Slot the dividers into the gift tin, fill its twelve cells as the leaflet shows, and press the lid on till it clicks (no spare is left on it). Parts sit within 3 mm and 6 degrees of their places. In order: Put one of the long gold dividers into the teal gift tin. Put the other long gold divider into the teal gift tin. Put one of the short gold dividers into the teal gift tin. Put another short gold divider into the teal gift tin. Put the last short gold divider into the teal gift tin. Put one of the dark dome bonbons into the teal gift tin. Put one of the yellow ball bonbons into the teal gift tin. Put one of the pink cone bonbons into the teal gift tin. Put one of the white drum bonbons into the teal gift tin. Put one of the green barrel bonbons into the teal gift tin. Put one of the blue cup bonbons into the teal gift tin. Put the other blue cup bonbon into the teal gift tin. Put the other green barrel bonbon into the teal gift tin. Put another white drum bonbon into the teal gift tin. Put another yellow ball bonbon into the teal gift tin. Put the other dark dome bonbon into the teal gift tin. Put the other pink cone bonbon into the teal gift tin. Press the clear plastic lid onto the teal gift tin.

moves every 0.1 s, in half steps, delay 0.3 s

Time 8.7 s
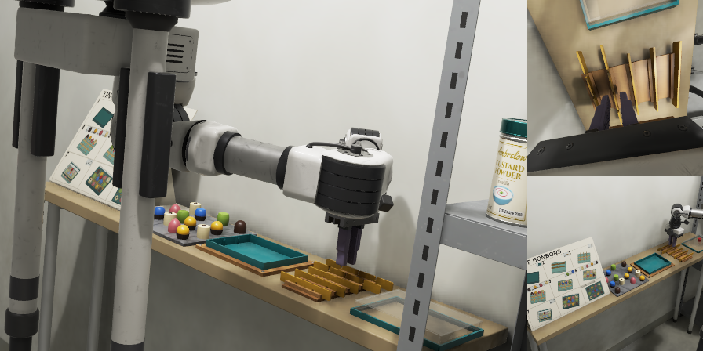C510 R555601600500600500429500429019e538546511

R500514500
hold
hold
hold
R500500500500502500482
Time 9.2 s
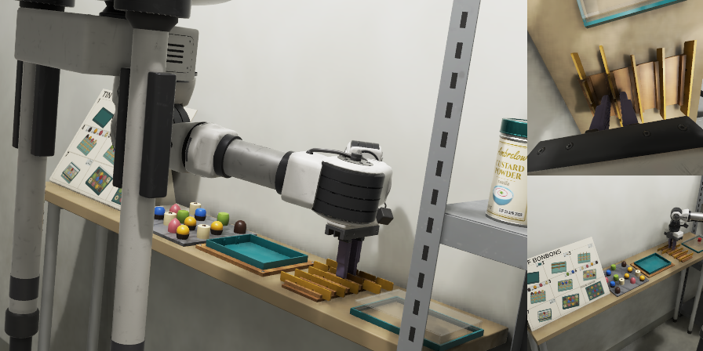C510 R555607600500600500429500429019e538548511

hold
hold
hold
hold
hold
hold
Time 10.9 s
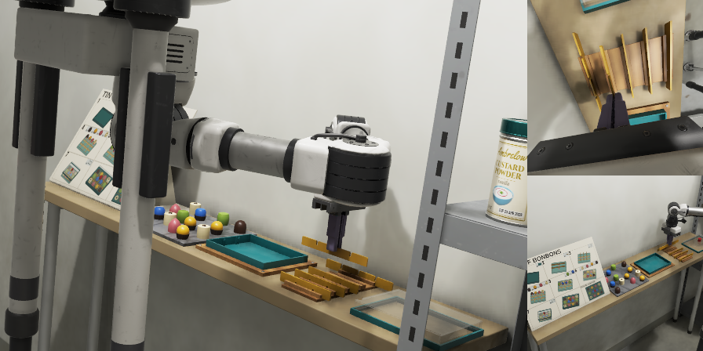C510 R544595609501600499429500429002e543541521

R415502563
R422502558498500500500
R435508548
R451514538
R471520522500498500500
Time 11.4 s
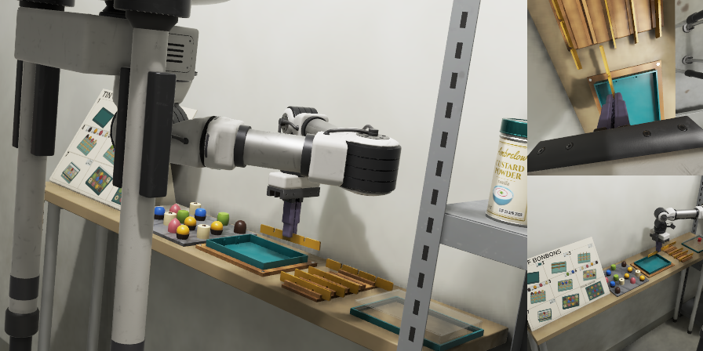C510 R522595625503600497429500429002e549541543

R487518510
R496512503500500500500
hold
hold
hold
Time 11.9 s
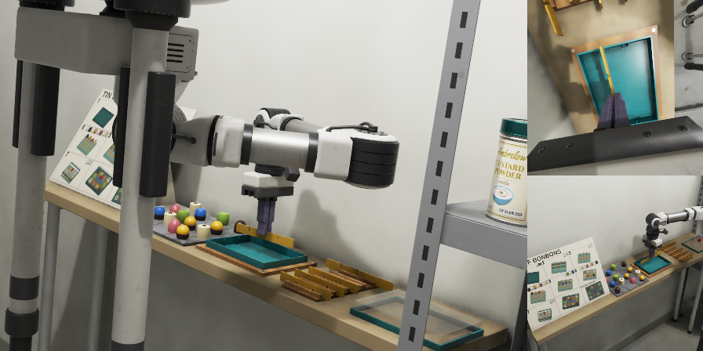C510 R513599632503600496430500429002e550542552

R502502500
R504506501
R506510503
R506512503
R504512503
R501510504500502500500
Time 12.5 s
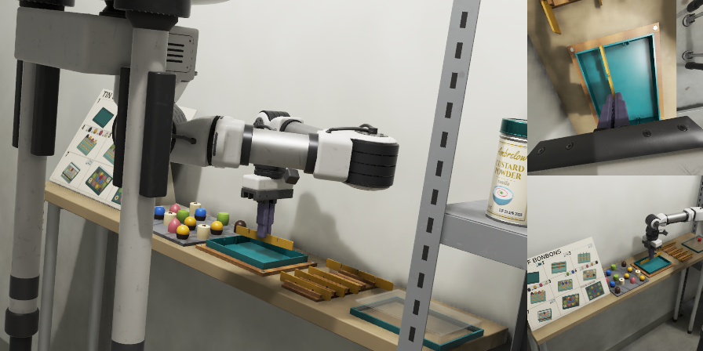C510 R514600632503600496429500429002e550542552

R499508506
R497506506
R497508504504500501500
R498510502504500503500
R500512500503500504500
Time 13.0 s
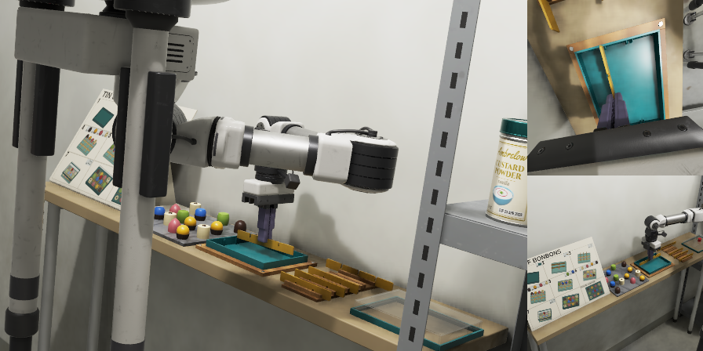C510 R514603633503600496429500430002e550543553

R500514498503500504500
R500512498
R500512498502500502500
R500510500
R502508500
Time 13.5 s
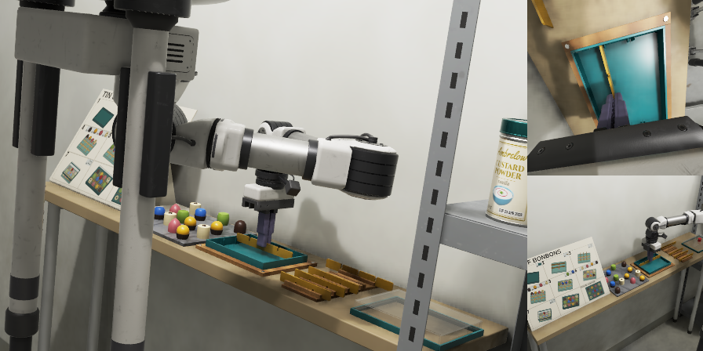C510 R514606633501600500429500430002e549546550

hold
hold
R500500500500500500516
hold
hold
hold
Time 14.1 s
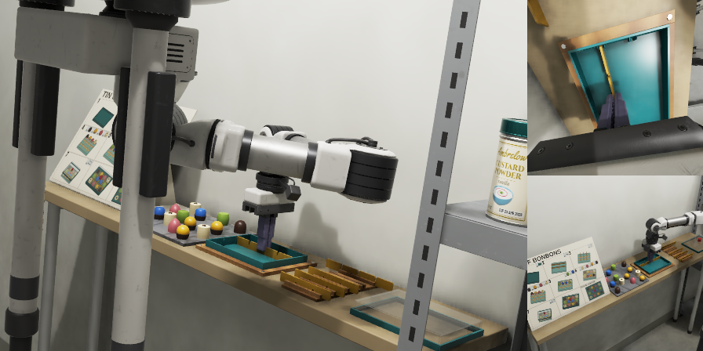C510 R514607633500600500429500430002e549547550

hold
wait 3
R500488500
R502474498
R517454490
R537448479
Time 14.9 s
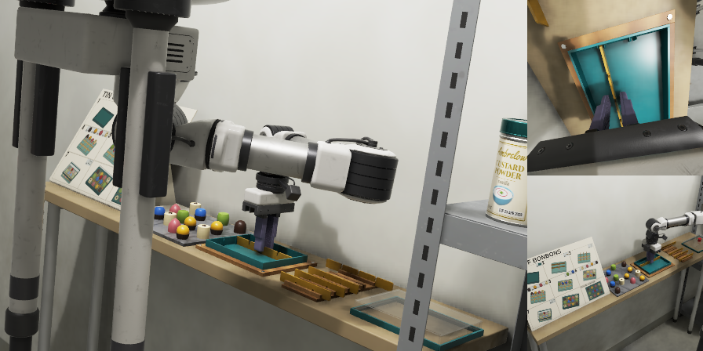C510 R514607633500600500429500430018e549547550

R565462466e494488443
R584484457
R595498450500500500500
R596500448
R598500449
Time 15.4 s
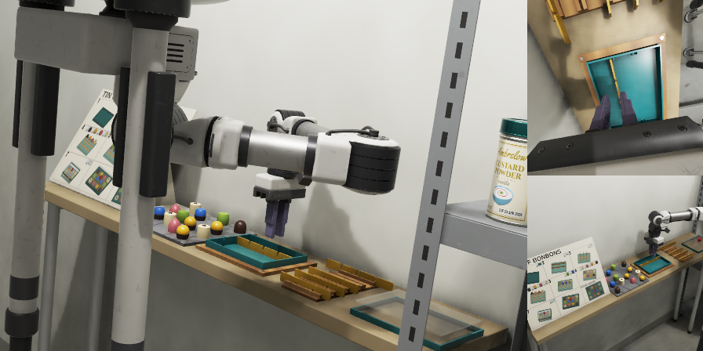C510 R523597628500600500429500430018e548543540

R596500448
R593502450
R587502453e485502460
R574506461e489506474
R558510472e492508481
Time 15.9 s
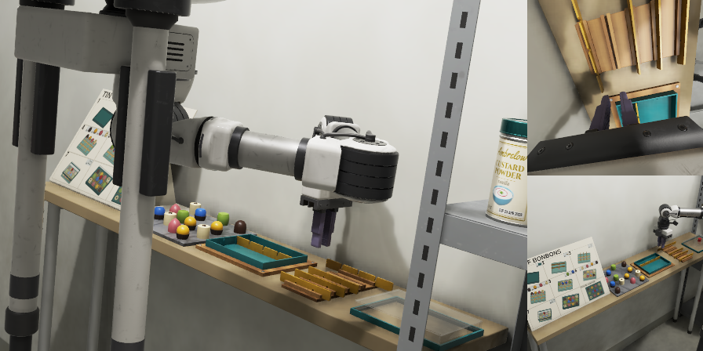C510 R547597615500600500429500430018e544542524

R537512483e495506489
R517514490e497510494
R504510497
hold
hold
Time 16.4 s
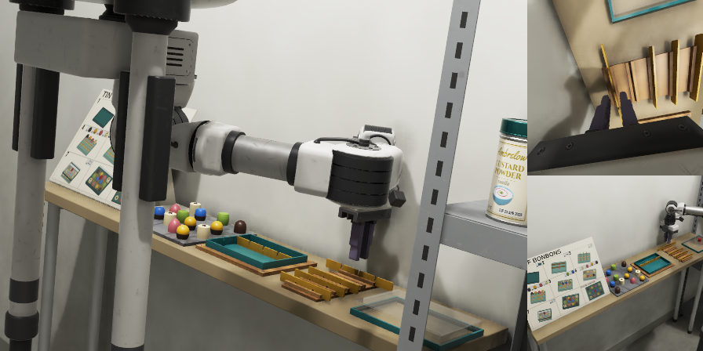C510 R562599608500600500429500430018e542544519

hold
hold
R500512500
R500526502
R500532500
R500526500
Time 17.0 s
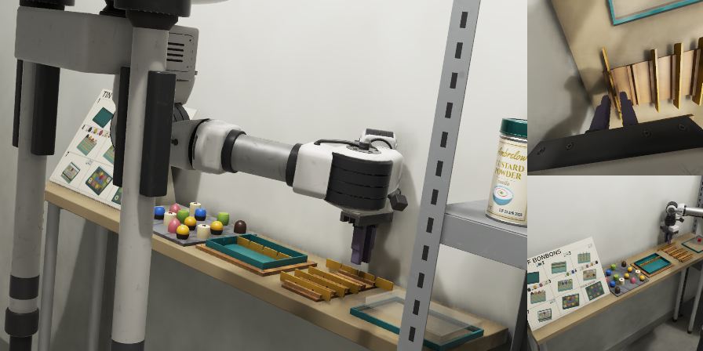C510 R562601607500600500429500430018e542545519

R500516500
hold
hold
R500500500500500500482
hold
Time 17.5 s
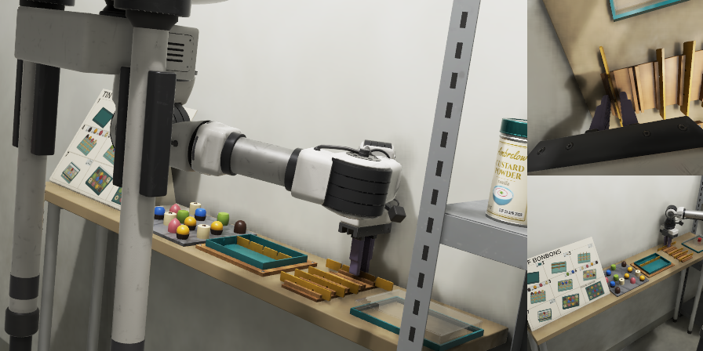C510 R562606607500600500429500430018e542547519

hold
hold
hold
hold
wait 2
R500486500
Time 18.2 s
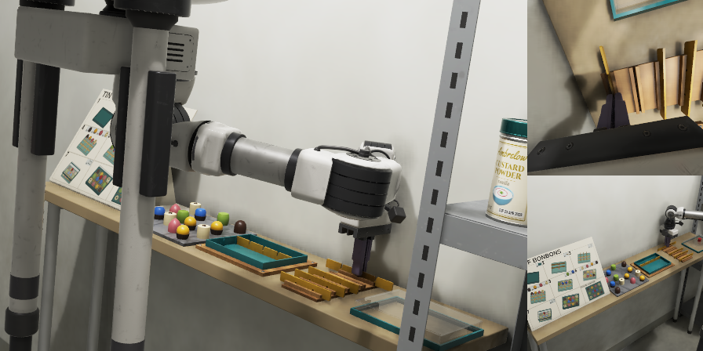C510 R562607607500600500429500430002e542547519

R498468502
R481446506
R458438513
R428456523498500498500
R403482529
R391498534496500497500
R389500533
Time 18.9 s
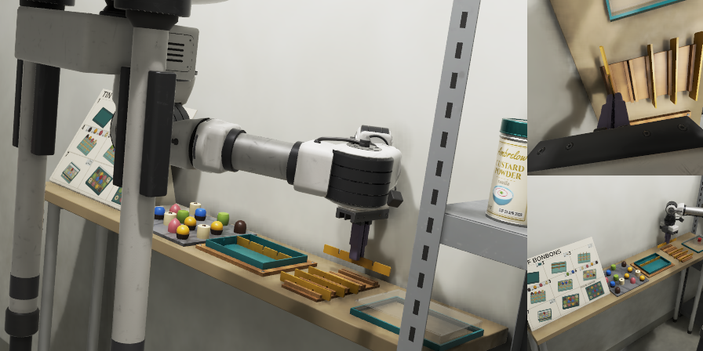C510 R557596609500600500429500430002e543541520

R388500535498500500500
R388500535498500500500e520504563
R391500534
R397502533498500498500
R414510527
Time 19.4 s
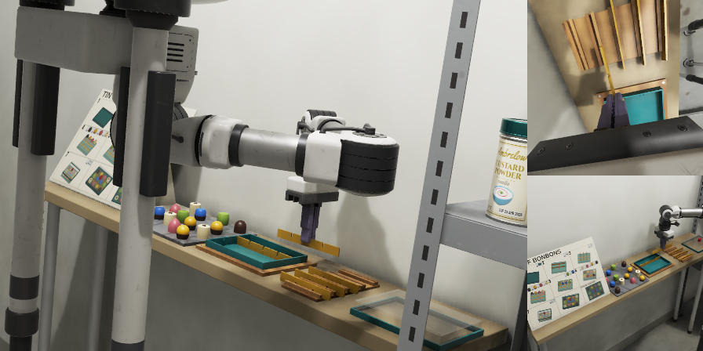C510 R530595618503600498429500430002e547540532

R433516521
R460522513
R481520506
R496514501
hold
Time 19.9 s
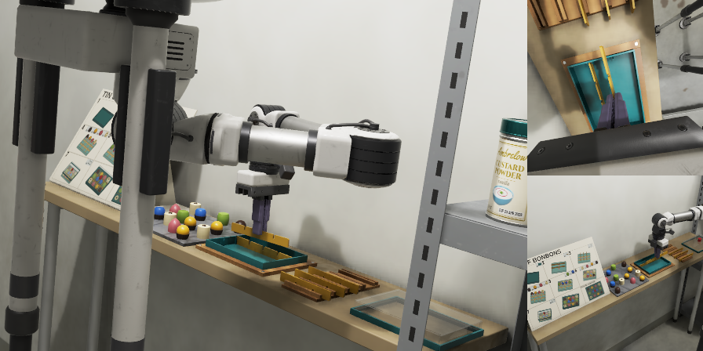C510 R508597625504600497429500430002e549540548

hold
hold
R500502500
R500506500
R498510500
R498512502
